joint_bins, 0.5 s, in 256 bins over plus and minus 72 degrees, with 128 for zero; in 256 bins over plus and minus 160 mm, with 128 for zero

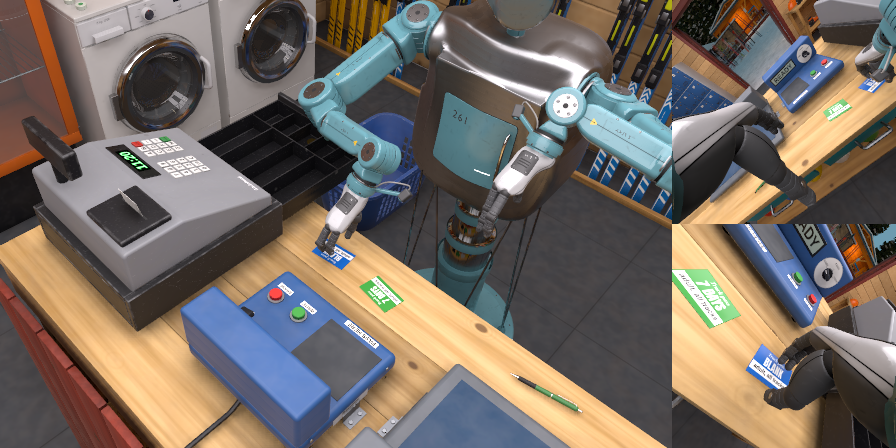R joints 67 19 -72 101 30 -99 66, 505 -70 29, -7 -16 -99, 100 -1 -7, 44, tips 15 18 124, 21 76 125, 4 76 125. L joints 109 63 -76 144 78 -94 79, 372 215 227, 0 0 -100, -100 0 0, 96, tips 15 12 123, 21 -106 124, 4 -106 125. Torso joints 342. Camera 1220 548 1021, -53 -47 -70, -69 72 4

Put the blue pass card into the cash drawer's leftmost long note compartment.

126 127 127 125 126 130 129 116 128 128 128 128 128 128 128 128 128 128 128 128 128 128 128 128 255 128 128 128 128 128 128 128 128 128 128
